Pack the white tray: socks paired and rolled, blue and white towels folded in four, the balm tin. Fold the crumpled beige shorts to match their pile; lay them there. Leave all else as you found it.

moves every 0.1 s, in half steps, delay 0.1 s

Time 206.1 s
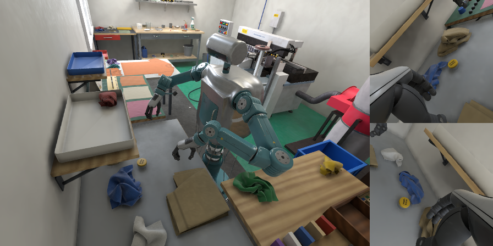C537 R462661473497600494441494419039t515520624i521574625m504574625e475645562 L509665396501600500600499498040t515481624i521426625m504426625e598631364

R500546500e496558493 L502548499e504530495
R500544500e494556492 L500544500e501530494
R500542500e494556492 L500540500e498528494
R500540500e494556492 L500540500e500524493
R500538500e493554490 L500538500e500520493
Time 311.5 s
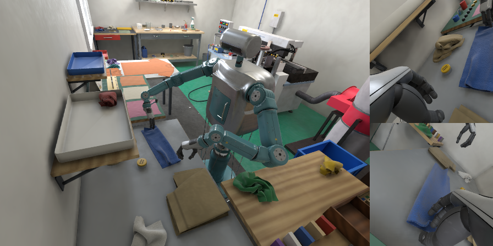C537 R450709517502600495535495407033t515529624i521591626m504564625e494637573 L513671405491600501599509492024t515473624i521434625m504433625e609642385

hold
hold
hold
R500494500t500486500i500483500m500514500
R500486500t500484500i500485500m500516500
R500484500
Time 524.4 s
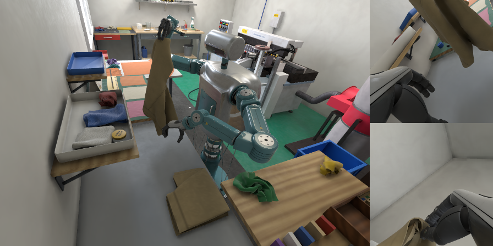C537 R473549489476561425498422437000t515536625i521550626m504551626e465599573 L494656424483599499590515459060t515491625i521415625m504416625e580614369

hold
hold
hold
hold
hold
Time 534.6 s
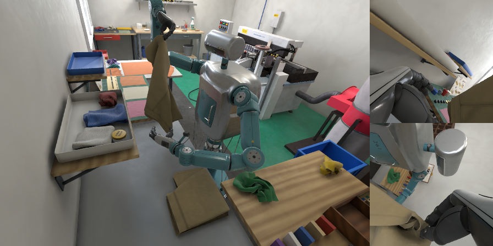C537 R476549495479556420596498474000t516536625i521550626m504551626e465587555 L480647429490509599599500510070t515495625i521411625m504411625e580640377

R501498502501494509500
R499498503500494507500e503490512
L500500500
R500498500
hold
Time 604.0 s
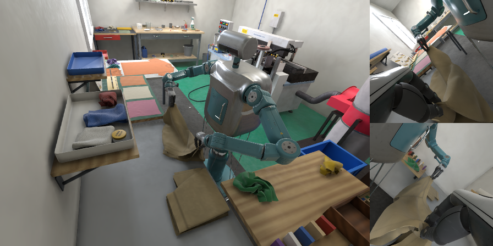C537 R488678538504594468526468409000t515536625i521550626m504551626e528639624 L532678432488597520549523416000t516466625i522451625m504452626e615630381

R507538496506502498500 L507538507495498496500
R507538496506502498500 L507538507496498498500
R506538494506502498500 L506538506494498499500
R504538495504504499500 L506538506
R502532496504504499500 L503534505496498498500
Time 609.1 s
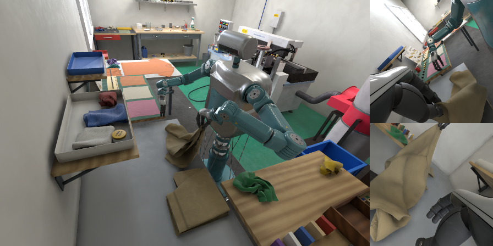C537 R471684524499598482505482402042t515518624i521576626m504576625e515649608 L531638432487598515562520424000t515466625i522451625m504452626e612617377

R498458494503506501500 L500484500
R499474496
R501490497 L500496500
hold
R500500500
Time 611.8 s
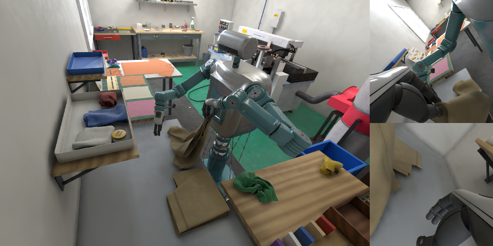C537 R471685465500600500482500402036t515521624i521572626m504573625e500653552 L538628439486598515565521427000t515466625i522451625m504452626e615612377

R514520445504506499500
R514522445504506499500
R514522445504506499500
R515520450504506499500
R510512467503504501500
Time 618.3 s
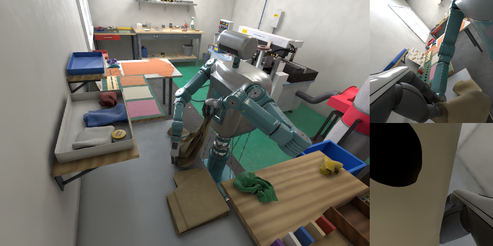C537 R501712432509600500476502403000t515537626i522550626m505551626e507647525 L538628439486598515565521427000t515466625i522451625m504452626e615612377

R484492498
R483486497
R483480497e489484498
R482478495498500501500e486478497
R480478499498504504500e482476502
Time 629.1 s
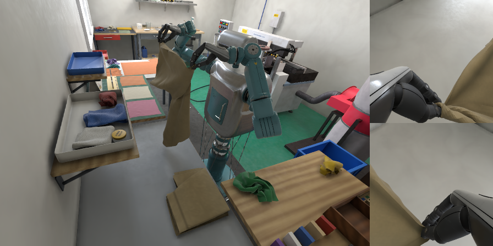C537 R470558518440567457450426455000t514538625i522550625m505551626e495591604 L512558428426567495567574494000t514465625i522451625m505451627e582595379

hold
hold
hold
hold
hold
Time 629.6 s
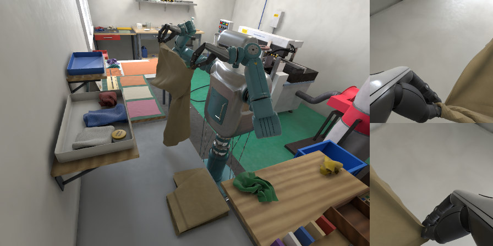C537 R470558518440567457450426455000t514538625i522550625m505551626e495591604 L512558428426567495567574494000t514465625i522451625m505451627e582595379

hold
hold
hold
hold
hold
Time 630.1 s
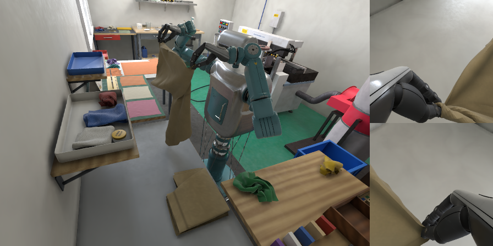C537 R470558518440567457450426455000t514538625i522550625m505551626e495591604 L512558428426567495567574494000t514465625i522451625m505451627e582595379

hold
hold
hold
hold
hold
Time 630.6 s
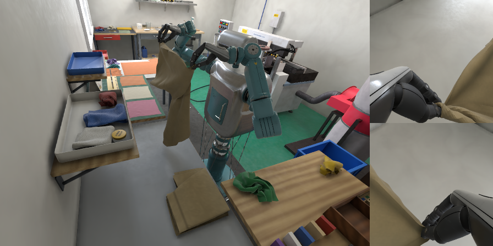C537 R470558518440567457450426455000t514538625i522550625m505551626e495591604 L512558428426567495567574494000t514465625i522451625m505451627e582595379

hold
hold
hold
R501496502498500501500 L500502500499502498500
R501490502 L499506498499506498500
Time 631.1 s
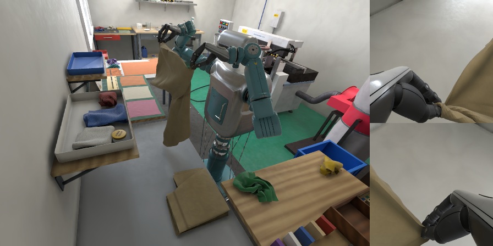C537 R470558518440567457450426455000t514538625i522550625m505551626e495591604 L512558428426567495567574494000t514465625i522451625m505451627e582595379

R502486499499498503500 L499508498499508498500
R503484498 L499508498498508497500
R503484498499498503500 L499510498498508497500
R503482498 L499512498498510497500
R505480497498498501500 L499512498497512495500
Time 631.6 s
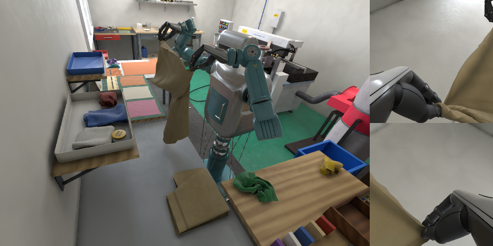C537 R470555518439566455452425455000t514538625i522550625m505551626e494589602 L511561428427569500568572487000t514465625i522451625m505451627e584598378

R506478498497496502500 L497514499497512495500
R504478499498496504500 L496514498497512495500
R503478498 L496514498498512494500
R505478497499498503500 L497516499498514494500
R505476497498498504500 L497518499497514495500
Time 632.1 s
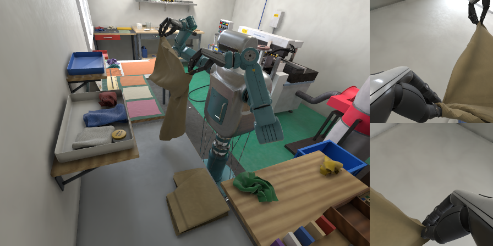C537 R471549517439564453454423455000t514538625i522550625m505551626e494587600 L510565428431572506570568478000t514465625i522451625m505451627e586601378

R503476498498498504500 L497516499497514495500
R503476498499496503500 L497514499497514495500
R505476497498496501500 L497514499497514495500
R505478497497498502500 L496516498497514495500
R503478498498498504500 L497516499497512495500
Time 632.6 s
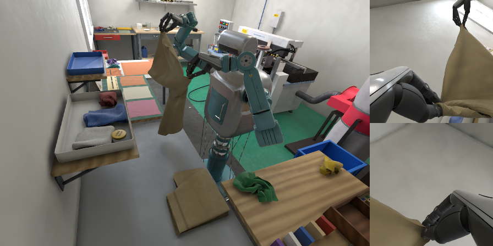C537 R472543516439562450457422455000t514537625i522550625m505551626e493585598 L510570428436576513569564467000t514465625i522451625m505451627e586604377

R504478499 L497514499497512492500
R504480499499498503500 L497514499498512494500
R503482498498498501500 L497514499497510495500
R503482498498498501500 L499512498497510495500
R504482499498498501500 L499510498498510497500
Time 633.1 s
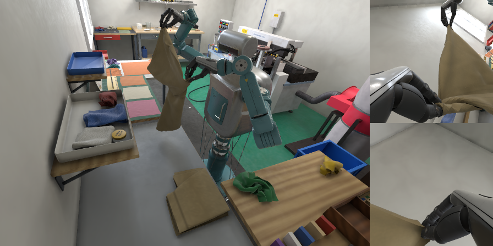C537 R473538515439560448460420455000t514537625i522549625m505551626e493582596 L509574428441579517568560457000t514465625i522451625m505451627e585606378

R503486501499498503500 L499510498498508497500
R503488501499498503500 L499508498498506497500
hold
R500496500
hold
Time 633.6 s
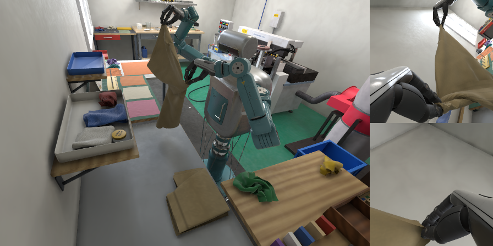C537 R474535515439559447462420455000t514537625i522549625m505551626e493581595 L509576428444581519567558453000t514465625i522451625m505451627e584607378

hold
hold
hold
hold
hold
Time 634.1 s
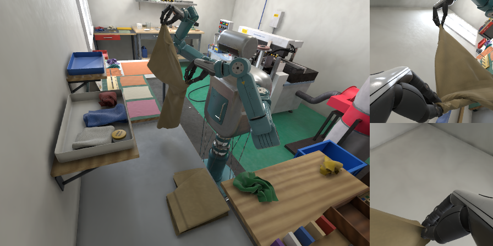C537 R474535514439559447462419455000t514537625i522549625m505551626e493581595 L509576428444581519567558453000t514465625i522451625m505451627e584607378

hold
hold
hold
hold
hold
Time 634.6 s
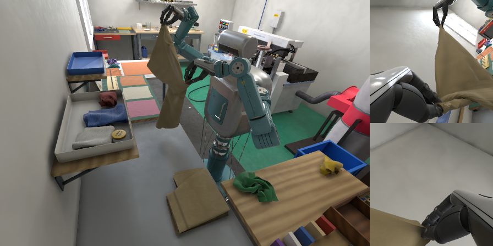C537 R474535514439559447462420455000t514537625i522549625m505551626e493581595 L509576428444581519567558453000t514465625i522451625m505451627e584607378

hold
hold
hold
hold
hold
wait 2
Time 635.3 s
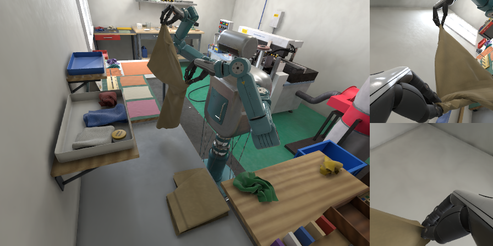C537 R474535514439559447462419455000t514537625i522549625m505551626e493581595 L509576428444581519567558453000t514465625i522451625m505451627e585607378

hold
hold
hold
R501500502 L500500500494510506500
L502500499491520511500
R501502502 L502500499487524513500
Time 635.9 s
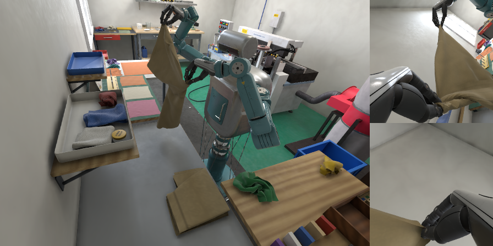C537 R474535514439559447462419455000t514537625i522549625m505551626e493581595 L509576428443580520563558448000t514465625i522451625m505451627e584608378

L502502499487524513500
R499502503 L502502499487524513500
R498502501 L502500499487526513500
R500504500 L499500498487526513500
R501504502 L499500498489524512500
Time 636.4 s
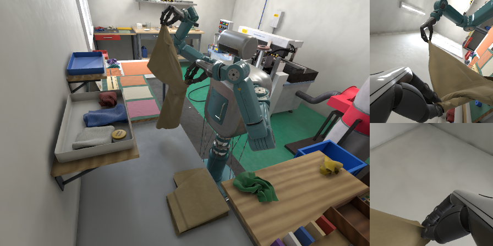C537 R474536515439559447462419455000t514537625i522549625m505551626e493582595 L509576428438575525541557429000t515465625i522451625m505451627e581612379

L502500499488524510500
R501502502 L502500499487524513500i496523488e484502505
R500504500 L502500499487524513500
R500504500 L502502499487524513500
R501504502 L500500500487524513500
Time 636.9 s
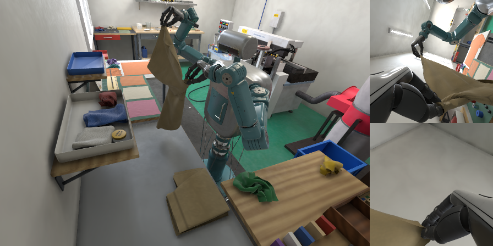C537 R474537515439559447462419455000t514537625i522549625m505551626e493583596 L509576428436570531517552416000t515465625i522451625m505452627e576613381

R499504503 L499500498487524513500
R499504503 L501500497486524512500
R501506502 L502500499488524510500
R501506502 L500500500489524512500
R498504501 L499500498487526513500
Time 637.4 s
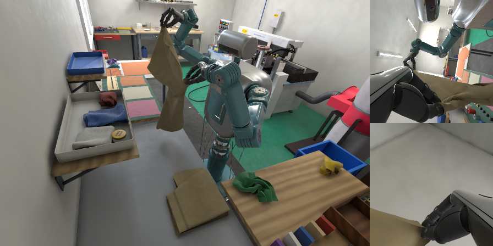C537 R474538515439559447462419455000t514537625i522549625m505551626e493584597 L509576428435567537492543410000t515465625i521450625m505452627e569613384

R498504501e505502511 L499500498487526513500
R501506502 L500500500486524512500
R501504502 L502500499486520514500
R501504502 L503498501483516518500
R501506502 L502500499482516519500
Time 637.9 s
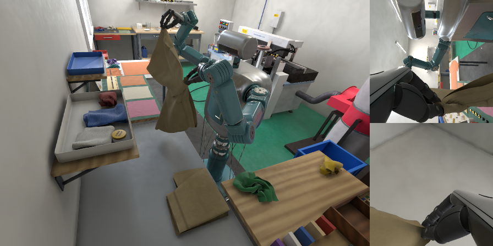C537 R473540515439559447462419455000t514537625i522549625m505551626e494584599 L509576428436563543467528410000t515465625i521450625m505452626e563610387

R501506502 L502500499481516518500
R498504501 L500500500482516517500
R498504501 L500500500483516518500
R501504502 L502500499482516519500e503484498
R501504502 L502500499482516519500e513478491
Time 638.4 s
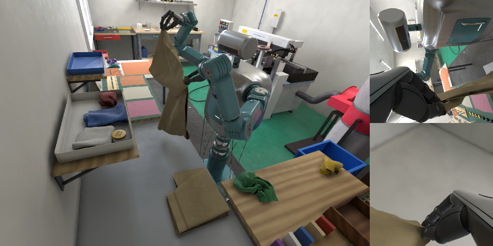C537 R473541516439559447462419455000t514537625i522549625m505551626e494585599 L509576428431559543451506413000t516465625i521450625m505452626e561606388

R501504502 L503498498482516519500e513474491
R501504502 L502498499483516518500e514480493
R498506501 L502500499483514518500e512476492
L502500499482514519500e514482493
R501504502 L502498499482516519500
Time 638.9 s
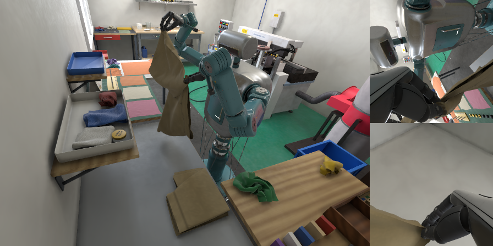C537 R473543516439559447461420455000t514537625i522549625m505551626e494586600 L509576428428554544440483422000t516465625i521450625m505453626e565601386

L502498499482516519500e506484498
R501504502 L501500497483516518500e511480495
R500504500 L502498496483516518500e517480493
R500504500 L502498496482516519500e516480495
L502498499482516519500e516478495
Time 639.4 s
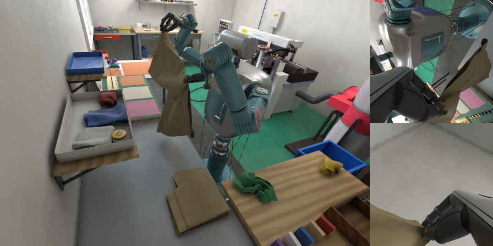C537 R473544516439559447462419455000t514537625i522549625m505551626e494587601 L509575427426548547434460436000t516465625i521450625m505453626e567596385

R499502503 L502500499482516517500
R500502500 L501498497483516518500e504486499
R500502500 L501498497482516519500
R501502502 L502498499483514518500e508488497
L502500499489508512500
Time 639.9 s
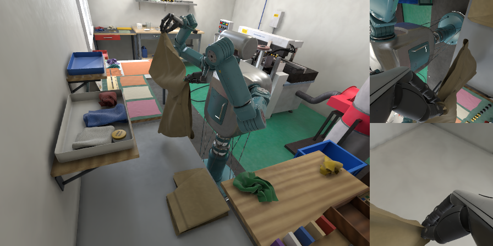C537 R473545516439559447462419455000t514537625i522549625m505551626e494588601 L509575427425543550435439455000t516465625i521450625m505453626e569592385

L502500499
hold
hold
hold
hold
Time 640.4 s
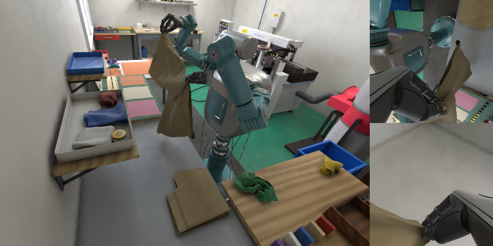C537 R473545516439559447462419455000t514537625i522549625m505551626e494588601 L509575427425542551436435458000t516465625i521450625m505453626e570592384

hold
hold
hold
hold
hold
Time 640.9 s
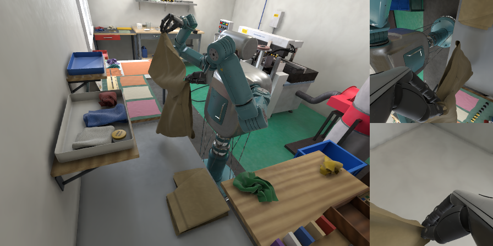C537 R473545516439559447462419455000t514537625i522549625m505551626e494588601 L509575427425542551436436458000t516465625i521450625m505453626e570592384

R500500500
L500494500e492502506
R500502500e503498505 L503488501e477504513
Re508496512 L503480501e473500518
Re510492515 L501474502e476492518
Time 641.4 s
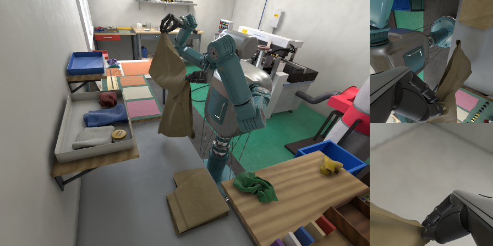C537 R473545516439559447462419455000t514537625i522549625m505551626e495587603 L510573427425542551436436458000t516465625i521450625m505453626e566592386

Re512488518 L500468500e486476514
Re516484521 L500464500e497464509
Re516484521 L502460499e504458507
Re516484521 L500458500e506458506
Re516482521 L500462500e505458504
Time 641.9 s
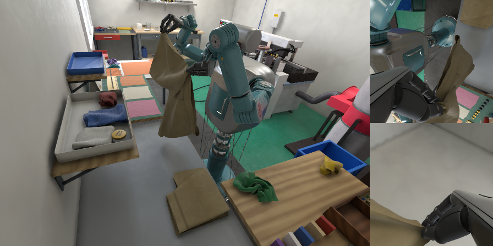C537 R473545516439559447462419455000t514537625i522549625m505551626e498584607 L510565427425542551436436458000t516465625i521450625m505453626e564586389

Re515482519 L500466500e505462504
R500498500e514484517 L500468500e504466502
Re512486514 L500476500e504472502
Re507490510 L499484498e503480501
R500496500 L499488498
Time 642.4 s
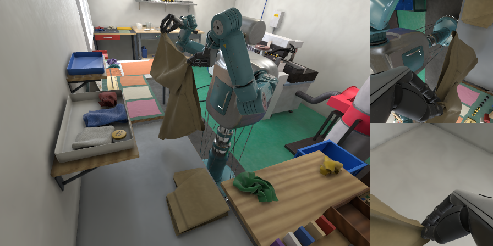C537 R473545516439559447462419455000t514537625i522549625m505551626e502579612 L509556427425542551436436458000t516465625i521450625m505453626e566575390

hold
hold
hold
hold
R501500502
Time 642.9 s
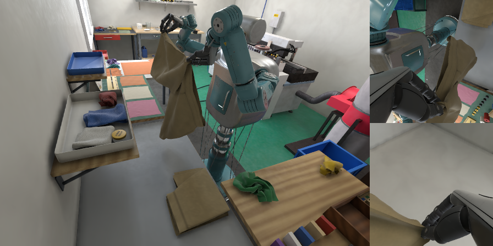C537 R473545516439559447461420455000t514537625i522549625m505551626e502579612 L509555427425542551436436458000t516465625i521450625m505453626e566575390

hold
hold
hold
hold
hold
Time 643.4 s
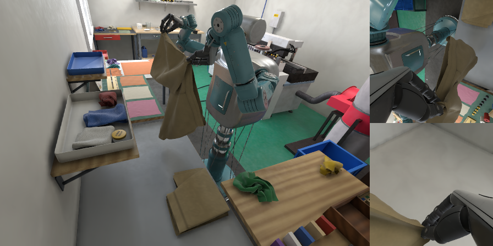C537 R473545516439559447462419455000t514537625i522549625m505551626e502579612 L509555427425542551436436458000t516465625i521450625m505453626e566575390

hold
hold
hold
hold
hold
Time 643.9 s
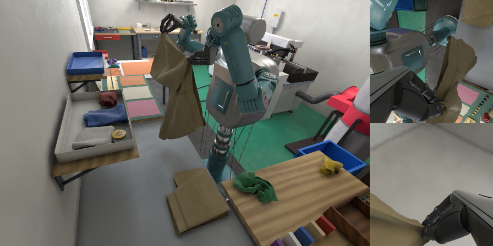C537 R473545516439559447462420455000t514537625i522549625m505551626e502579612 L509555427425542551436436458000t516465625i521450625m505453626e566575390

hold
hold
hold
hold
hold
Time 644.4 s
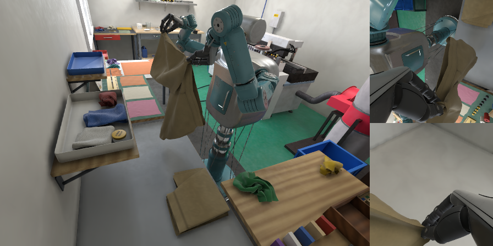C537 R473545516439559447462420455000t514537625i522549625m505551626e502579612 L509555427425542551436436458000t516465625i521450625m505453626e566575390

hold
hold
hold
hold
hold
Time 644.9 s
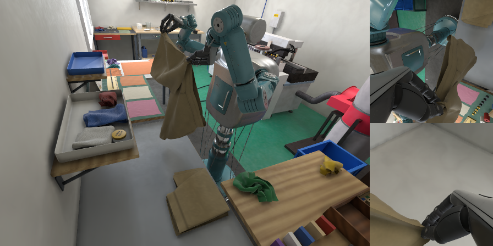C537 R473545516439559447462420455000t514537625i522549625m505551626e502579612 L509555427425542551436436458000t516465625i521450625m505453626e566575390

hold
hold
R501504502502498499500 L501498502
R501510504502498496500 L502498503e505496497
R500514507504496495500 L503498505e511492495
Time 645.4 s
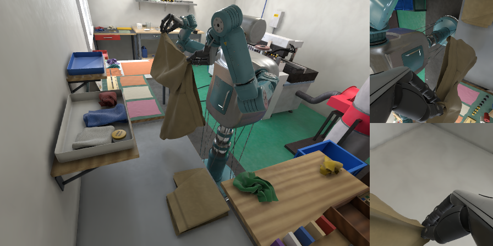C537 R473545516440560447461420454000t514537625i522549625m505551626e503579613 L509555427425542551436436458000t516465625i521450625m505453626e566575389

R501518509504496495500 L504498507e514490493
R502520511506494494500 L504498507e513492494
R502522511507494493500 L503498505e511494495
R501524509507494493500 L503498505e511494495
R501524509507494493500 L504498507e511490495
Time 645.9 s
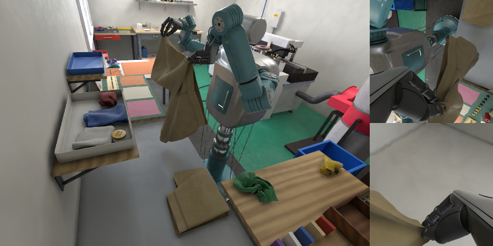C537 R474551519445565448459425448000t514537625i522549625m505551626e507580617 L510554429425542551436436458000t516465625i521450625m505453626e569572388

R502526511507494493500 L506498508e509496496
R501528512509492492500 L506498508e509496496
R501528512509492492500 L506498508e509492496
R503528512509492492500 L506498508e509492496
R503530512509492492500 L506498508e508494497
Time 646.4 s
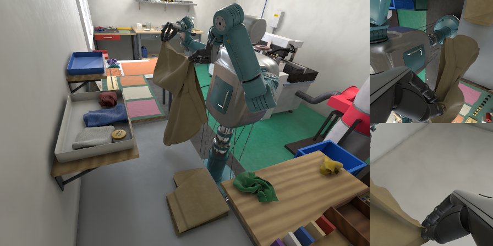C537 R474559522453573450458432440000t514537625i522549625m505551626e511581621 L511554431425542551436436458000t516465625i521450625m505453626e572571387

R502528511509492492500 L504498507
R501528512509494492500 L504498507
R501528512509494492500 L503498508
R502528511507492493500 L506498508
R502526511507494493500 L506496508
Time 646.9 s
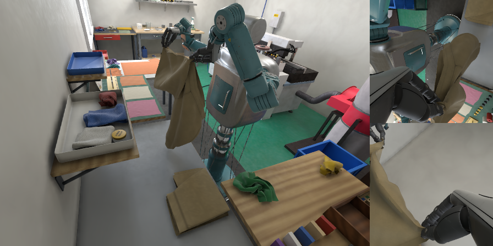C537 R475567525462580453458440432000t514537625i521549625m505551626e515582625 L512554433425542551436436458000t516465625i521450625m505453626e572570387

R501524509507494493500 L504498507
R501522509507494493500 L504498507
R501522509507494493500 L503498505
R501520509506496494500 L503498505
R502516506504496495500 L503498505
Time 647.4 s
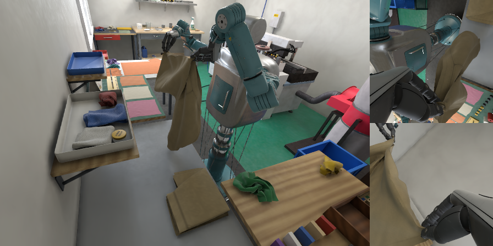C537 R476573527470585456458447426000t514537625i522549625m505551626e518582626 L513553435425542551436436458000t516465625i521450625m505453626e572570387

R501514504504496495500 L503498505
R499508503
hold
hold
hold
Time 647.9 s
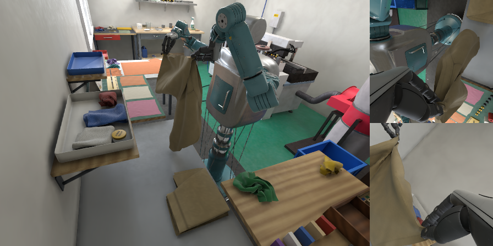C537 R476576528473586457458450424000t514537625i521549625m505552626e518582627 L514553436425542551436436458000t516465625i521450625m505453626e572570387

hold
hold
hold
hold
hold
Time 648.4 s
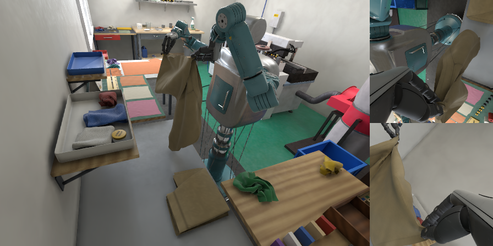C537 R476576528473586457458450424000t514537625i522549625m505552626e518582627 L514553436425542551436436458000t516465625i521450625m505453626e572570387

hold
hold
hold
hold
hold
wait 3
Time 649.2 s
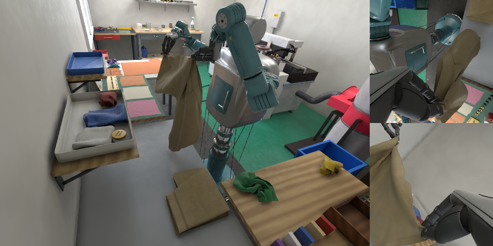C537 R476576528473586457458450424000t514537625i522549625m505552626e518582627 L514553436425542551436436458000t516465625i521450625m505453626e572570387

hold
hold
hold
hold
hold
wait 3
